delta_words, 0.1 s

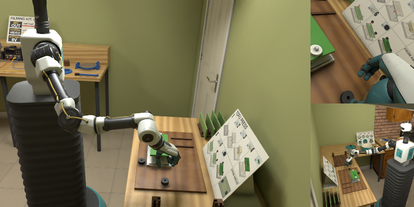R 92 707 910, 0 100 0, 91 0 41, 46, tips 15 16 124, 23 77 125, 6 78 125, -10 40 66, -22 40 59. Base. Camera 816, 3 42 91, 100 -6 0

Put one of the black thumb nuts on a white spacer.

R right 2 down 35 near 14 tipaway 0t500500500i500500500m500500500r500500500l501500499 B500500500
